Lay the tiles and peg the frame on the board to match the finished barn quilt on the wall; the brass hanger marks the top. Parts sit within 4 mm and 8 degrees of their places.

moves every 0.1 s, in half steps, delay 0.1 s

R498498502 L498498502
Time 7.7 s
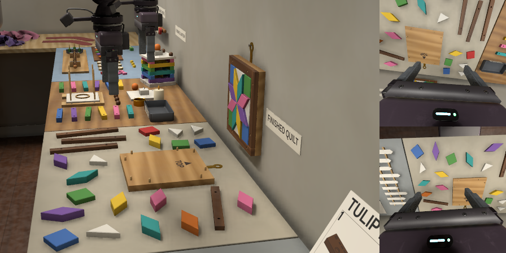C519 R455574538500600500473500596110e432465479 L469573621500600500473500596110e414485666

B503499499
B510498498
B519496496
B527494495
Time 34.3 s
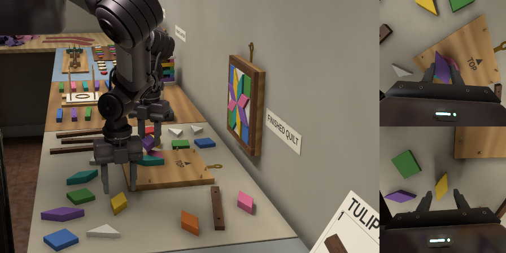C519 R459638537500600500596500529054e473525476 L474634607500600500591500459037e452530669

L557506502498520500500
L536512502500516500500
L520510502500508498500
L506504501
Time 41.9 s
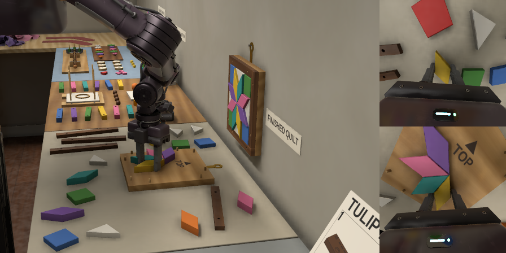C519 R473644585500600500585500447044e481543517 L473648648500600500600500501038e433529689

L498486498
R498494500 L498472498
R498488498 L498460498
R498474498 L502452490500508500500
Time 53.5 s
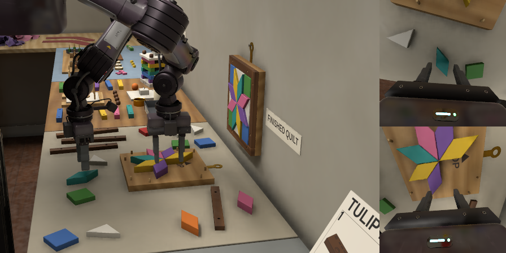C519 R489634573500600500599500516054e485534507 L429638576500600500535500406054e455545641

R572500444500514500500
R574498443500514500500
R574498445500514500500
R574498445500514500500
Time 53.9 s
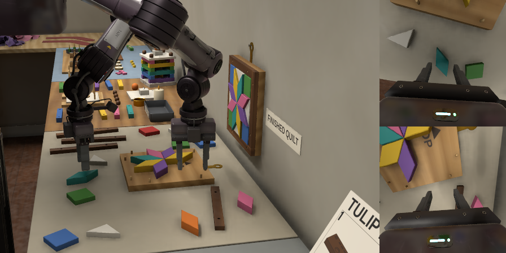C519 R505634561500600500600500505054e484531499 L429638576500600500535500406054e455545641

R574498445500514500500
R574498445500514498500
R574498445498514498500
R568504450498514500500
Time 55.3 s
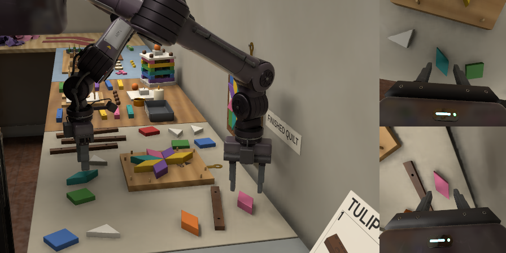C519 R536638538500600500599500483054e485529499 L429638576500600500535500406054e455545641

hold
R495496503 L497498503
hold
R497496503 L497500503
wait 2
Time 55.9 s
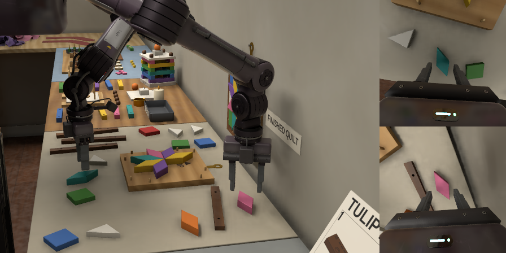C519 R535638539500600500599500483054e485529499 L429638576500600500535500406054e455545642

hold
L498516502
L498532502
L498538502
L500536500500500500500
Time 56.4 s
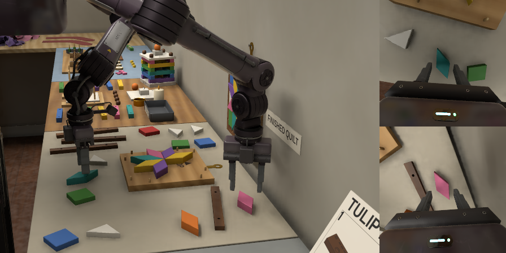C519 R535638539500600500599500483054e485529499 L429642576500600500535500406054e454546642

L500526502
L498514502500500500478
L498506500
hold
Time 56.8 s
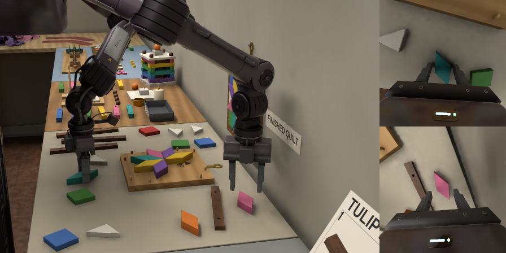C519 R535638539500600500599500483054e485529499 L429648576500600500535500406054e452548641

L498500502
hold
hold
hold
L498500502500500500494
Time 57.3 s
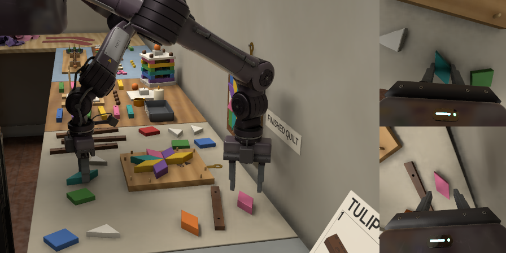C519 R535638539500600500599500483054e485529499 L429648576500600500535500406037e452548641

L498498502
L498494502
L498488502
L500474502e510486502
L502460500e516480503
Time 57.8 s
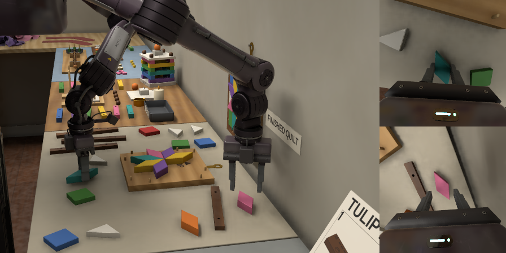C519 R535638539500600500599500483054e485529499 L429646576500600500535500406037e452548641

L514452503500508500500
L531452509500518500500
L553462512500526500500
L570474516500532500500
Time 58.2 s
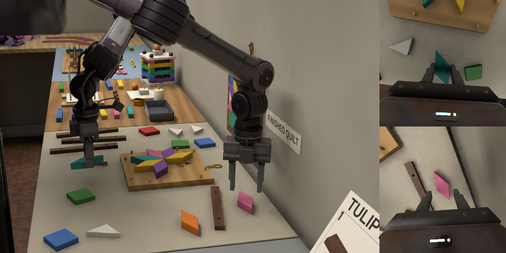C519 R535638539500600500599500483054e485529499 L436636577500600500523500403037e458540643

L584486519500534500500
L590496520500532500500
L594500521500532500500
L596498521498532498500
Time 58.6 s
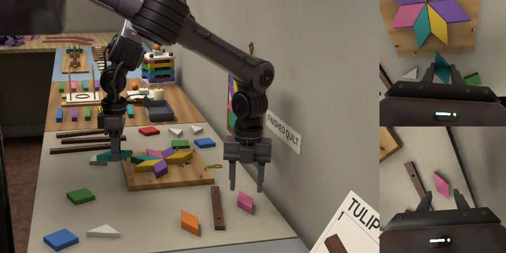C519 R535638539500600500599500483054e485529499 L453634581500600500502500400037e461533646

L594498521498532498500
L594498521500534500500
L594498521500534500500e513470487
L592498520500534500500e512472482
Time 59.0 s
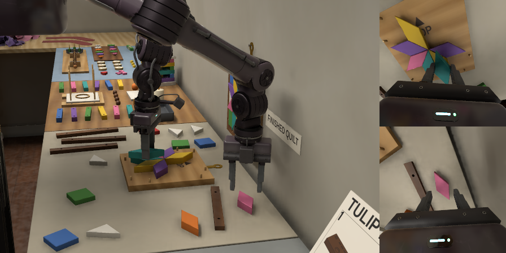C519 R535638539500600500599500483054e485529499 L475634585500600500476500403037e464526647

L586500521500532498500e511478478
L574500516500532498500
L556506514500528500500
L537512510498520500500
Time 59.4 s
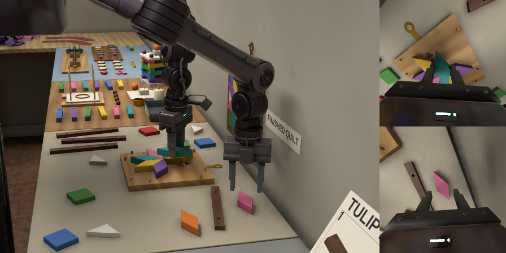C519 R535638539500600500599500483054e485529499 L493635589500600500453500412037e466521643

L517510506498512498500
L503504503
hold
hold
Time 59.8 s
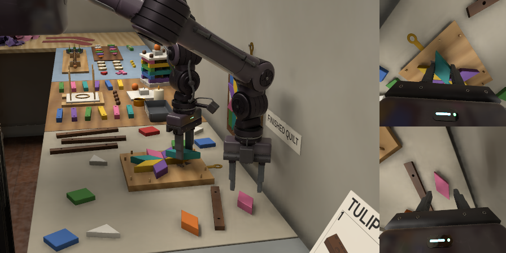C519 R535638539500600500599500483054e485529499 L497637590500600500447500415037e466521640

hold
R498516502 L498508502
R495532503 L498518502
R495538503 L498524502
R498534502 L498526502
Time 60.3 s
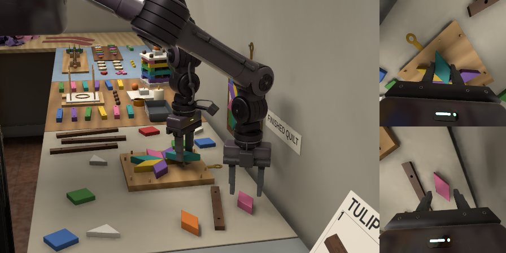C519 R535642539500600500599500483054e485531501 L497639590500600500447500415037e466522639

R496524501 L495520503e493524492
R496512499500500500478 L493510503500500500500e492524498
R496504499 L493504505e496514499
R498500502 L495500503500500500510e498506498
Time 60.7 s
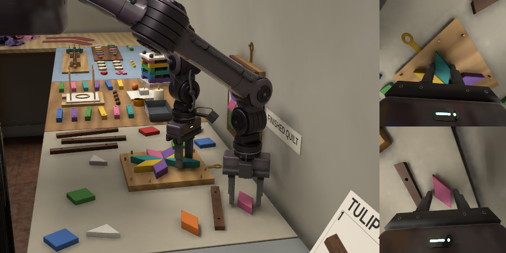C519 R535648539500600500599500483054e484534505 L497643590500600500447500415037e464527639

L496500501500500500507
hold
L498500502
hold
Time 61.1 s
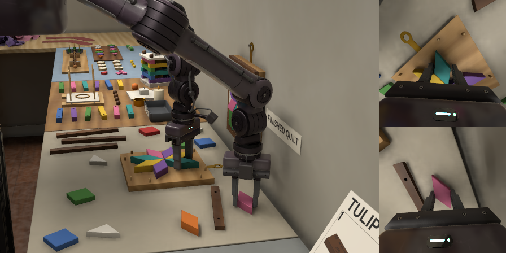C519 R535648539500600501599500483038e484534505 L496644590500600500447500415047e464528639

R496498501498500500494
hold
hold
hold
